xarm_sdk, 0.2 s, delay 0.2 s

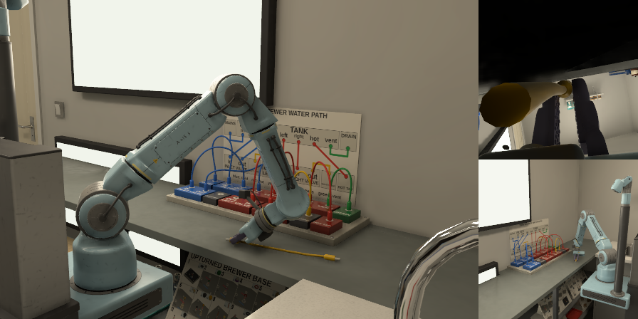R 387 -152 15, -22 76 -62, -96 -28 -1, 12. Base. Camera -575 -856 474, 79 58 -19, 59 -81 2
arm.set_servo_cartesian([387.4, -151.8, 15.0, -179.5, 51.9, -73.3])
arm.set_gripper_position(145)
base.move(0.0, 0.0, 0.0)

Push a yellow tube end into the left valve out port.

arm.set_servo_cartesian([402.0, -152.3, 72.2, -164.4, 44.6, -66.4])
arm.set_gripper_position(5)
base.move(0.0, 0.1, 0.0)
